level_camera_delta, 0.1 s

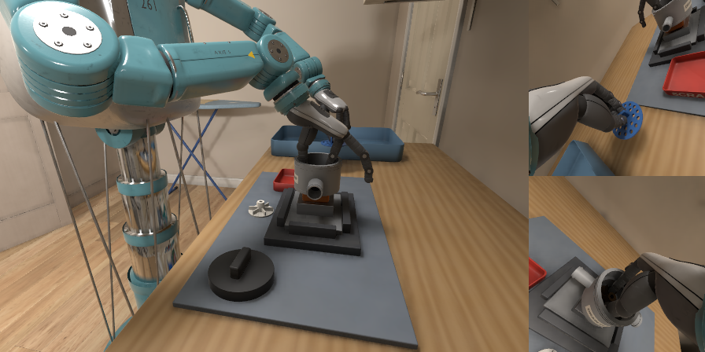R 108 189 510, 0 100 0, 97 0 -23, 58, tips 18 15 125, 17 50 125, 5 127 121. L 198 193 820, 7 99 -9, -62 11 77, 1, tips 15 -39 124, 21 -54 125, 5 -54 126. Base. Camera 298, -1 35 94, 100 2 0

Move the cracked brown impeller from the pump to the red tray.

R500500500500500500495t500505500i500500500 L500500500500500500499t502481492i499512495m500507496 B500500500
